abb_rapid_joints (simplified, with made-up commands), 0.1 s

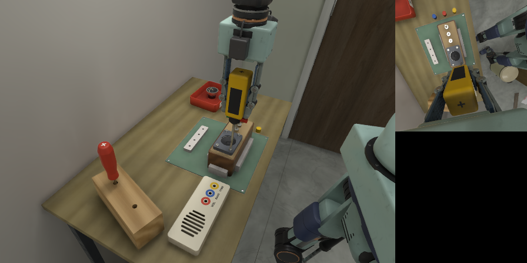R joints -23 8 -45 129 7 46 -102, 347 -114 222, -1 0 -100, -97 26 1, 41. Torso joints 438. Camera 345 359 525, 15 -76 -64, -98 -21 2
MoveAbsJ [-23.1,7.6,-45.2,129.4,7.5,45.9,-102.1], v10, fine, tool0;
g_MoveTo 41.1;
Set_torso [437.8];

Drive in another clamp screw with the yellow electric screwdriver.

MoveAbsJ [-23.0,8.1,-45.1,129.7,7.8,45.3,-102.4], v20, fine, tool0;
g_MoveTo 28.0;
